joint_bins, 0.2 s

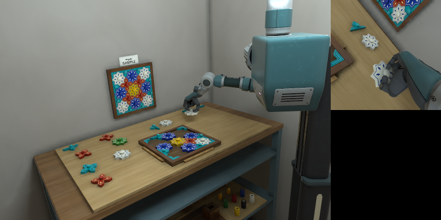R joints -35 46 41 106 44 -60 17, 344 -558 77, 0 -1 -100, 87 -49 0, 8, tips 18 31 106, 18 63 108, 6 45 63, -10 42 56, -22 41 51. Torso joints 828. Base. Camera 292 830 580, 14 -93 -33, -99 -12 -8

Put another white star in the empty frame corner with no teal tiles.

139 123 109 149 102 111 159 0 128 128 128 128 128 128 128 128 128 128 128 128 128 128 128 128 128 128 128
